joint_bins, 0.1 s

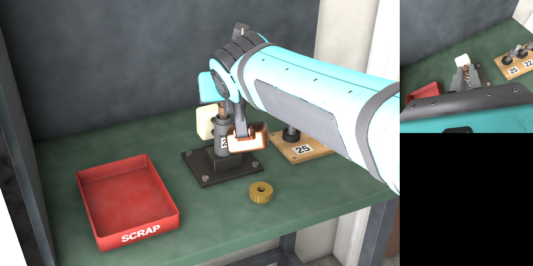R joints -12 -14 118 -21 28 -153, 668 86 993, 76 -2 -65, -2 -100 0, 13. Camera -114 244 1453, 82 -11 -56, -16 -99 -3

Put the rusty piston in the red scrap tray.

128 127 123 130 133 127 1
